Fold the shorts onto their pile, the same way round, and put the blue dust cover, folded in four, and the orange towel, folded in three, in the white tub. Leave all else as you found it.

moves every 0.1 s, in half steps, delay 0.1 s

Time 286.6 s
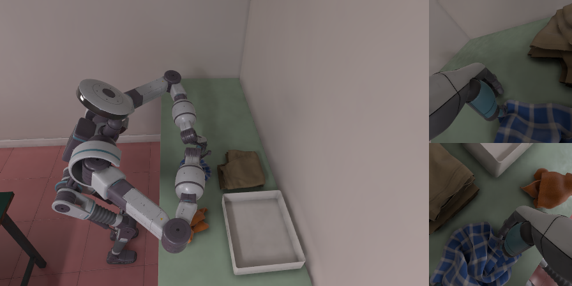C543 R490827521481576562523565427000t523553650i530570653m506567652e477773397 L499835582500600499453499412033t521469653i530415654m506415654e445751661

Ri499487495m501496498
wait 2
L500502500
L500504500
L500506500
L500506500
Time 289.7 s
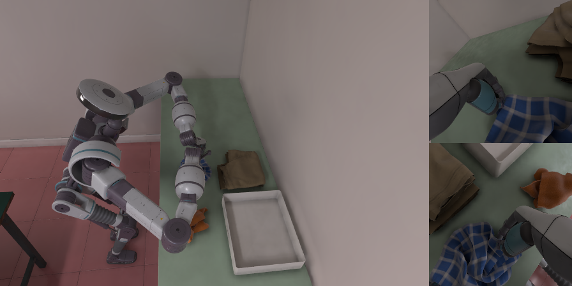C543 R490827521481576562523565427000t522554650i529570653m506567652e477773397 L497837580500600500454500411000t522445649i530432652m506429652e447753659

L498504496t502489496i499508497
L497504495t502489496i499510497m500503500
Lt502488495m500503499
L499506498i500511496
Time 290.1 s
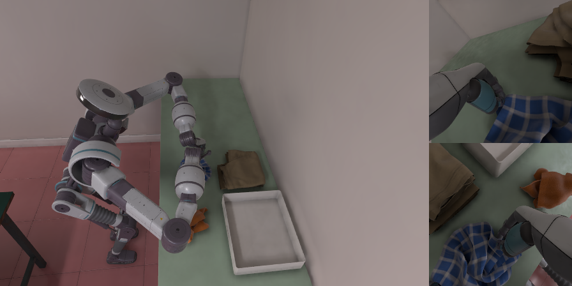C543 R490827521481576562523565427000t522554650i529570653m506567652e477773397 L497836579500600500454500411000t521444649i530431653m506432652e448753658

Lt503488495i500512495m500502499
L500500500500500500500t500508504i500498502m500498503
Lt500506504i500500502m500500503
Lt500504503i500501501m500501502
Lt501499501i500504500m500504500
Lt501497501i500505500m500505500
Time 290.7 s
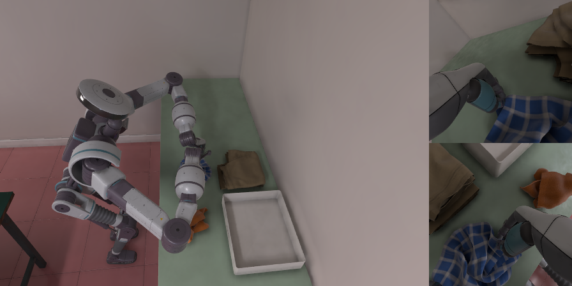C543 R490827521481576562523565427000t522554650i529570653m506567652e477773397 L497836579500600500454500411000t521449653i530432655m506433654e448753658

Lt501496500i500505500m500505500
Li500506499m500504500
Lt501491497i499508497m500503498
Lt502481493i499514494m501506496
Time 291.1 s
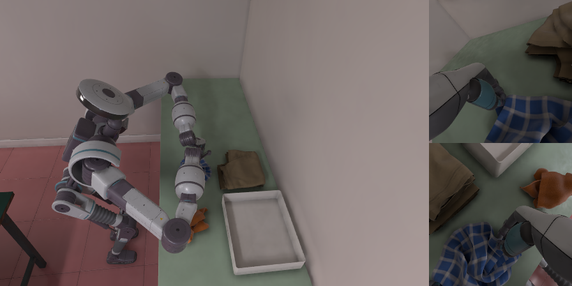C543 R490827521481576562523565427000t522554650i529570653m506567652e477773397 L497836579500600500454500411000t521448654i530434656m506438655e448753658

L500502500502498499500t504473489i499519492m501508496
L500496500507496496500t504474489
L500492500509494496500t503477490i497516493m500506497
L498494501t502488495i496508496m500500498
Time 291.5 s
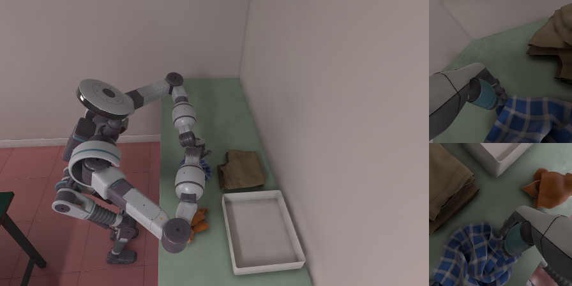C543 R490827521481576562523565427000t522554650i529570653m506567652e477773397 L497835579502600503455504411000t521445653i534437655m506439654e449753657

L497500504t501498499i498504498m500498500
L498502505t501507501i500496500m500493501
L498500505t501504501i499499500m500496501
Lt501506500i499496500m500494500
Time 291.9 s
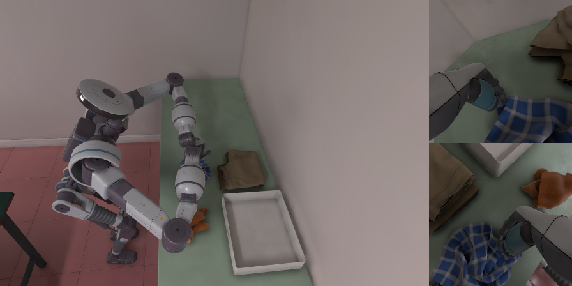C543 R490827521481576562523565427000t522554650i529570653m506567652e477773397 L497835580502600505456505410000t520449653i531433655m506434654e449753656

L499500503t501502500i500499500m500499500
L498500501t501505500i500496500m500496500
L497500499t500502500i500498500m500498500
L496502497t500505500i500495500m500495500
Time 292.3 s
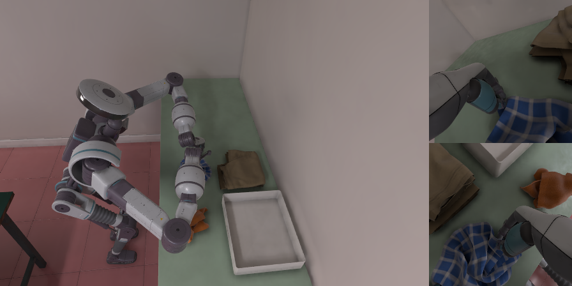C543 R490827521481576562523565427000t522554650i529570653m506567652e477773397 L496835580502600505456505410003t521454653i530430655m506430654e449753657

L498502496t500502500i500498500m500499500
L497502495t500504500i500496500m500496500
L497502495t500507500i500494500m500494500
Lt500510500i500491500m500490500
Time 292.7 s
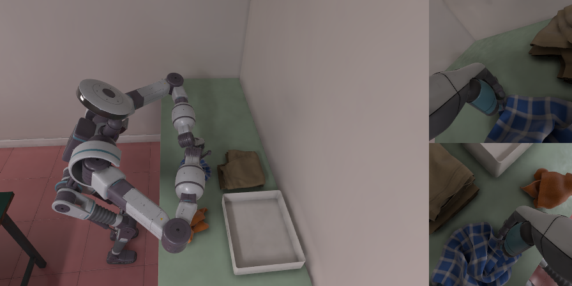C543 R490827521481576562523565427000t522554650i529570653m506567652e477773397 L496835579502600505456505410011t521458653i530426655m506426654e449754657

Lt500511500i500489500m500490500
Lm500493500
Li500496500
hold
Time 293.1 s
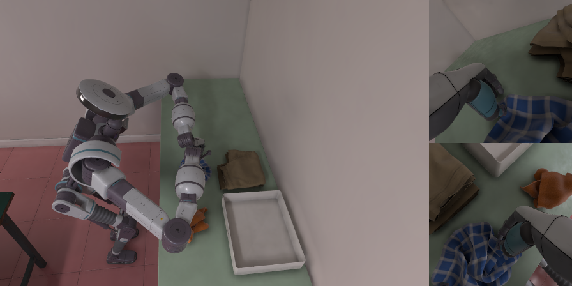C543 R490827521481576562523565427000t522554650i529570653m506567652e477773397 L496835579502600505456505410034t521469653i530415655m506415654e449754656

L500502500
L500506500
L500508500
L501510502
Lt501501500
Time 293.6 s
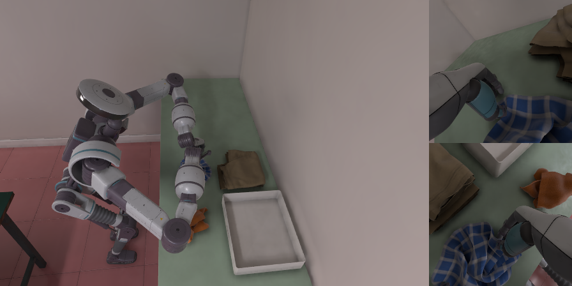C543 R490827521481576562523565427000t522554650i529570653m506567652e477773397 L496836579502600504456505410034t521469653i530414655m506415654e449754656

L501508502
hold
hold
hold
L500506500t502500501
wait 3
